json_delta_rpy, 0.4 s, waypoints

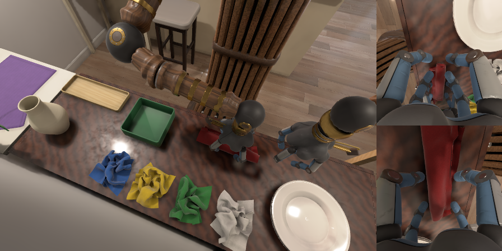R 483 74 44, -10 0 -99, -68 73 7, 98, tips 0 -59 179, 59 0 179, 0 59 178, -59 0 179. L 484 277 129, 0 0 -100, 71 71 0, 50, tips 0 35 178, 35 0 179, 0 -35 179, -35 0 178. Base. Camera 817 0 745, -44 -15 -88, -36 93 2

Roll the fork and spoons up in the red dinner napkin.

{"right": {"position": {"x": 0.0, "y": 0.4, "z": -20.0}, "rotation": {"roll": 0.1, "pitch": -0.1, "yaw": 0.0}, "thumb": {"thumb_x": 0.0, "thumb_y": -0.2, "thumb_z": 0.0}, "index": {"index_x": -0.3, "index_y": 0.0, "index_z": 0.0}, "middle": {"middle_x": 0.0, "middle_y": 0.4, "middle_z": 0.0}, "ring": {"ring_x": -0.4, "ring_y": 0.0, "ring_z": 0.0}}, "left": {"position": {"x": 0.2, "y": 0.1, "z": -0.2}, "grip": 0.25, "thumb": {"thumb_x": 0.0, "thumb_y": 0.1, "thumb_z": 0.0}, "index": {"index_x": 0.4, "index_y": 0.0, "index_z": 0.1}, "middle": {"middle_x": 0.0, "middle_y": 0.1, "middle_z": -0.2}, "ring": {"ring_x": -0.4, "ring_y": 0.0, "ring_z": 0.1}}, "base": {"forward": 0.0, "left": 0.1, "turn_left": 0.0}}
